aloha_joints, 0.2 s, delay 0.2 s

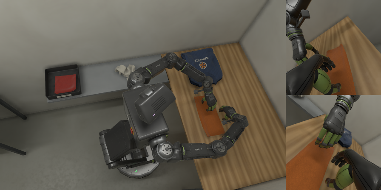R joints 77 18 -90 42 123 -58 -71, 623 -79 103, 4 6 -100, 16 98 6, 48, tips 15 15 124, 21 78 125, 4 78 125, -12 78 121, -28 80 109. L joints 78 25 -93 74 104 -49 -42, 535 26 102, 0 1 -100, -16 99 1, 48, tips 15 -15 124, 21 -78 125, 4 -79 125, -13 -79 121, -28 -81 109. Torso joints 445. Base. Camera -164 -340 1477, 19 39 -90, 94 -34 5
[1.354, 0.439, -1.620, 1.291, 1.822, -0.856, -0.725, 0.50, 0.015, -0.015, 0.124, 0.021, -0.078, 0.125, 0.004, -0.079, 0.125, -0.013, -0.079, 0.121, -0.028, -0.081, 0.109, 1.350, 0.311, -1.575, 0.734, 2.148, -1.010, -1.243, 0.50, 0.015, 0.015, 0.124, 0.021, 0.078, 0.125, 0.004, 0.078, 0.125, -0.012, 0.078, 0.121, -0.028, 0.080, 0.109, 0.445, 0.000, 0.000, 0.000]

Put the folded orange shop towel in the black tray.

[1.336, 0.337, -1.587, 1.223, 1.867, -0.942, -0.878, 0.50, 0.015, -0.015, 0.124, 0.021, -0.079, 0.125, 0.004, -0.079, 0.125, -0.013, -0.079, 0.121, -0.028, -0.081, 0.109, 1.365, 0.162, -1.581, 0.573, 2.121, -1.058, -1.212, 0.50, 0.015, 0.015, 0.124, 0.021, 0.078, 0.125, 0.004, 0.078, 0.125, -0.012, 0.078, 0.121, -0.028, 0.080, 0.109, 0.444, 0.000, 0.000, 0.000]
